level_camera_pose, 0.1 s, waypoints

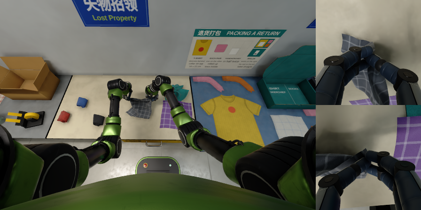R -40 822 488, 1 100 6, 100 0 -5, 0, tips 0 -6 145, 12 4 147, -12 2 145. L -223 822 496, -5 100 -3, 46 5 88, 0, tips 0 5 144, 12 -2 146, -12 -3 147. Base. Head 0 62. Camera 1754, 0 88 47, 100 0 0
R490706372501600506600500495000t500500500i500500500m500500500 L444705374495600497546505588000t500500500i500500500m500500500 B500500500 E500500

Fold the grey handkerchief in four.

R490701373t500529481i500477486m500479488 L444701375495600497546505589000t500472481i500524485m500524486 E501500
